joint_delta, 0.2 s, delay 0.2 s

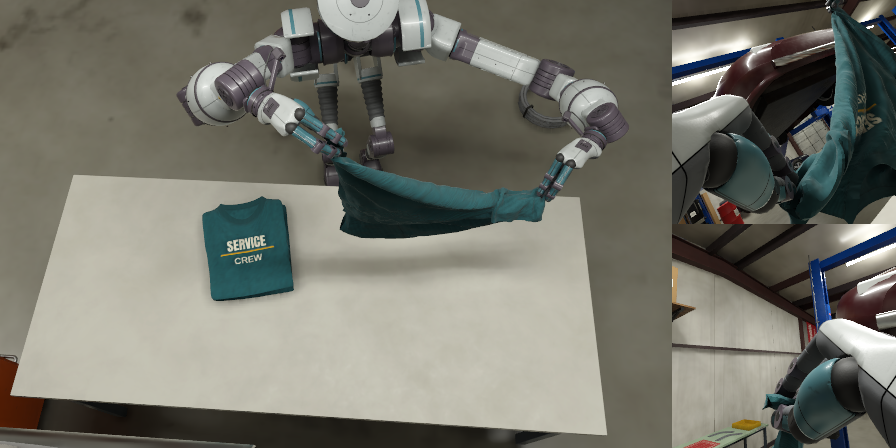R joints 156 38 -63 67 95 -45 37, 851 -157 1636, 47 78 -42, 70 -5 71, 0, tips 20 46 153, 30 65 155, 5 61 155. L joints 109 61 -34 83 122 -53 -37, 847 385 1253, 52 -57 -63, -41 48 -77, 0, tips 22 -50 154, 30 -62 155, 4 -61 155. Torso joints 277. Base. Camera 1487 -219 2638, -42 3 -91, 15 99 -3

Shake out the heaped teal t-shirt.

R528401542426390458638500t505533486i499478490m502488494 L464503497533504521494500t504467485i498522489m502512493
